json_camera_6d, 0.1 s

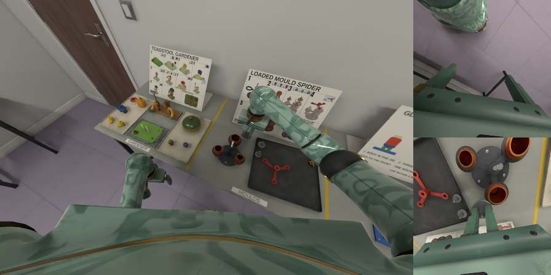R 189 -19 643, 0 55 84, -91 -35 23, 15. L -231 208 648, 0 55 83, -100 -4 3, 110. Base. Camera 659, 0 -55 -83
{"right": {"position": [0.189, -0.019, 0.643], "rotation": [-0.421, 0.759, -0.496, -0.907, -0.354, 0.228], "gripper": 0.015}, "left": {"position": [-0.231, 0.208, 0.648], "rotation": [-0.053, 0.833, -0.551, -0.999, -0.045, 0.029], "gripper": 0.110}, "base": [0.000, 0.000, 0.000]}

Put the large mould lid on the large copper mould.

{"right": {"position": [0.153, -0.026, 0.639], "rotation": [-0.421, 0.759, -0.497, -0.907, -0.355, 0.225], "gripper": 0.000}, "left": {"position": [-0.231, 0.208, 0.648], "rotation": [-0.053, 0.833, -0.550, -0.999, -0.044, 0.029], "gripper": 0.110}, "base": [0.000, 0.000, 0.000]}
